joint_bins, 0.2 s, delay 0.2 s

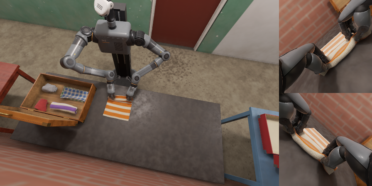R joints 84 37 -125 120 1 -75 135, 472 13 793, 31 6 -95, 94 14 31, 6, tips 18 33 123, 24 56 126, 6 56 125, -13 49 121. L joints 0 61 -47 126 -13 -41 68, 476 159 794, 29 -9 -95, -91 27 -30, 1, tips 16 -37 124, 24 -53 125, 6 -54 125, -13 -48 121. Torso joints 618. Base. Camera 928 272 1999, -39 -1 -92, -8 100 3

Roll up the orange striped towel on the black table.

138 136 134 128 158 155 115 0 128 128 128 128 128 128 128 128 128 128 128 128 154 135 123 130 179 112 115 0 128 128 128 128 128 128 128 128 128 128 128 128 128 128 128 128
